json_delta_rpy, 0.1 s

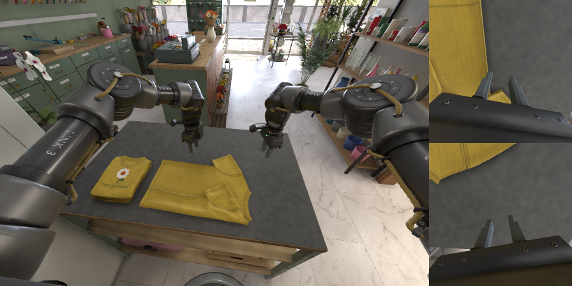R 649 -183 886, -1 0 -100, 96 27 -1, 33. L 646 155 885, 0 0 -100, 95 -32 0, 36. Base. Camera 133 9 1404, 73 7 -68, 10 -100 0

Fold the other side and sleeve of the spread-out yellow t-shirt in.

{"left": {"position": {"x": 0.5, "y": -0.4, "z": 0.5}}, "base": {"forward": 0.0, "left": 0.0, "turn_left": 2.3}}
